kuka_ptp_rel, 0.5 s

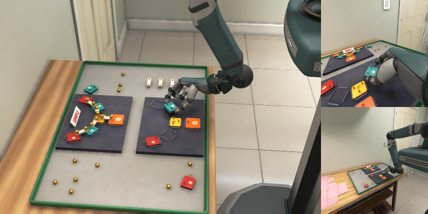R joints 4 87 124 -93 60, 459 11 53, 60 48 -64, 67 -73 8, 20, tips 14 23 124, 16 72 126, 6 45 64. Torso joints 875. Base. Camera 392 1045 945, 8 -75 -66, -100 -10 -1

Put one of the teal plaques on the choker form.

PTP_REL {A1 0.43, A2 0.84, A3 -0.93, A4 0.14, A5 -0.04}
GRIP(5.9)
SET_thumb({thumb_x -1.0, thumb_y -3.8, thumb_z 0.4})
SET_index({index_x -0.8, index_y 3.0, index_z 0.3})
SET_middle({middle_x 0.0, middle_y -1.1, middle_z 3.3})
